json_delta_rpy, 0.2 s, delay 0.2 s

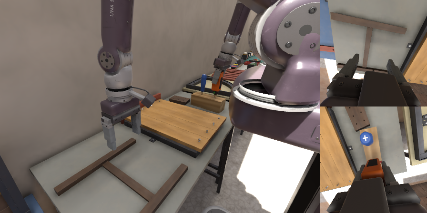R 326 -348 175, 20 -2 -98, -11 -99 0, 46. L 376 284 134, 1 0 -100, -1 -100 0, 84. Base. Camera 59 528 406, 55 -72 -41, -80 -60 -1

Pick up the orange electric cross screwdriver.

{"right": {"position": {"x": 0.7, "y": 0.3, "z": 21.9}, "rotation": {"roll": 0.0, "pitch": 0.0, "yaw": 6.0}, "grip": 0.38}}
